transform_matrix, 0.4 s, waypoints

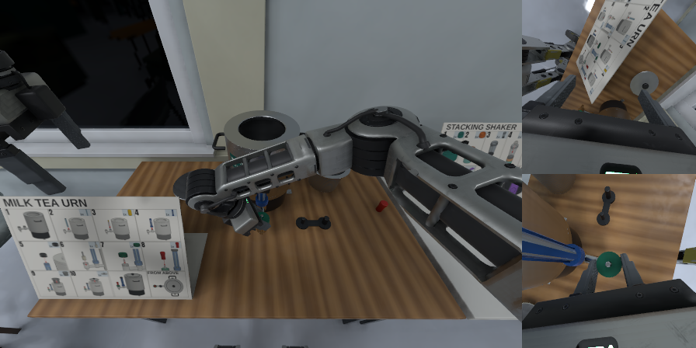R 368 2 167, 23 -48 -85, -90 -43 0, 40. L 343 332 389, 0 0 -100, 94 35 0, 110. Base. Head 0 45. Camera 121 1 583, 71 1 -71, 1 -100 0
right matrix: 0.364 -0.904 0.226 0.368 -0.763 -0.428 -0.484 0.002 0.534 0.004 -0.845 0.167; gripper: 0.040
left matrix: -0.347 0.938 -0.001 0.343 0.938 0.347 -0.004 0.332 -0.004 -0.002 -1.000 0.389; gripper: 0.110
base: 0.000 0.000 0.000
head: 0.008 0.786

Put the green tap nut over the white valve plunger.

right matrix: 0.343 -0.914 0.217 0.367 -0.774 -0.406 -0.486 0.002 0.533 -0.001 -0.846 0.166; gripper: 0.051
left matrix: -0.347 0.938 -0.001 0.344 0.938 0.347 -0.004 0.331 -0.004 -0.002 -1.000 0.390
head: 0.006 0.784
